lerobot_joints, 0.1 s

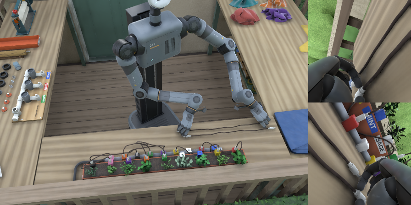R joints 18 -2 -49 76 -39 -110 72, 482 -83 4, -15 -48 -87, 79 -58 18, 5, tips 17 31 107, 25 62 109, 6 44 75, -13 40 66. L joints 29 51 -54 73 -8 -38 53, 689 396 5, 28 51 -82, -96 20 -21, 5, tips 17 -31 108, 25 -62 109, 6 -44 75, -13 -40 67. Torso joints 734. Base. Camera 1157 -604 1412, -54 28 -80, 49 87 -3
{"right_j1.pos": 17.7, "right_j2.pos": -2.0, "right_j3.pos": -48.7, "right_j4.pos": 76.4, "right_j5.pos": -39.2, "right_j6.pos": -110.5, "right_j7.pos": 72.3, "right_grip.pos": 5, "right_thumb_x.pos": 17.0, "right_thumb_y.pos": 31.2, "right_thumb_z.pos": 107.3, "right_index_x.pos": 25.3, "right_index_y.pos": 61.6, "right_index_z.pos": 108.8, "right_middle_x.pos": 5.6, "right_middle_y.pos": 43.8, "right_middle_z.pos": 75.0, "right_ring_x.pos": -13.1, "right_ring_y.pos": 40.3, "right_ring_z.pos": 66.4, "left_j1.pos": 29.2, "left_j2.pos": 51.0, "left_j3.pos": -53.5, "left_j4.pos": 72.6, "left_j5.pos": -8.3, "left_j6.pos": -37.9, "left_j7.pos": 52.9, "left_grip.pos": 5, "left_thumb_x.pos": 17.3, "left_thumb_y.pos": -31.4, "left_thumb_z.pos": 107.6, "left_index_x.pos": 25.3, "left_index_y.pos": -61.7, "left_index_z.pos": 108.7, "left_middle_x.pos": 5.6, "left_middle_y.pos": -43.7, "left_middle_z.pos": 75.0, "left_ring_x.pos": -13.1, "left_ring_y.pos": -40.3, "left_ring_z.pos": 66.8, "t1.pos": 734.1, "forward.pos": 0.0, "left.pos": 0.0, "turn_left.pos": 0.0}

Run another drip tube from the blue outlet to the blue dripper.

{"right_j1.pos": 17.7, "right_j2.pos": -1.8, "right_j3.pos": -48.7, "right_j4.pos": 76.1, "right_j5.pos": -39.1, "right_j6.pos": -110.2, "right_j7.pos": 72.4, "right_grip.pos": 0, "right_thumb_x.pos": 17.5, "right_thumb_y.pos": 35.2, "right_thumb_z.pos": 107.3, "right_index_x.pos": 25.3, "right_index_y.pos": 56.6, "right_index_z.pos": 108.8, "right_middle_x.pos": 5.6, "right_middle_y.pos": 43.8, "right_middle_z.pos": 74.6, "right_ring_x.pos": -13.1, "right_ring_y.pos": 40.9, "right_ring_z.pos": 65.8, "left_j1.pos": 29.4, "left_j2.pos": 50.7, "left_j3.pos": -53.6, "left_j4.pos": 72.0, "left_j5.pos": -8.4, "left_j6.pos": -37.5, "left_j7.pos": 53.0, "left_grip.pos": 0, "left_thumb_x.pos": 17.2, "left_thumb_y.pos": -35.3, "left_thumb_z.pos": 107.7, "left_index_x.pos": 24.3, "left_index_y.pos": -56.7, "left_index_z.pos": 108.7, "left_middle_x.pos": 5.6, "left_middle_y.pos": -43.8, "left_middle_z.pos": 75.4, "left_ring_x.pos": -13.1, "left_ring_y.pos": -40.3, "left_ring_z.pos": 66.4, "t1.pos": 733.9, "forward.pos": 0.0, "left.pos": 0.0, "turn_left.pos": 0.0}
